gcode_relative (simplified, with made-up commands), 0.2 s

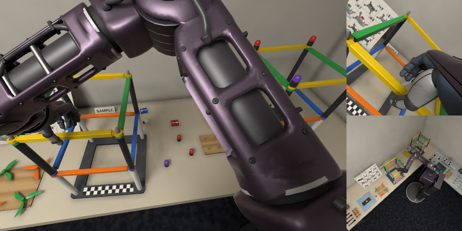R 459 118 1152, 1 2 -100, 98 -20 0, 36, tips 13 15 104, 18 64 105, 3 64 105, -11 64 102, -23 65 92. Base. Head -23 47. Camera 125 -32 1481, 63 -26 -73, -39 -92 0

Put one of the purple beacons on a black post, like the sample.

G91 G1 X0.3 Y-0.1 Z-1.1 A0.0 B0.0 C0.0 S36.6
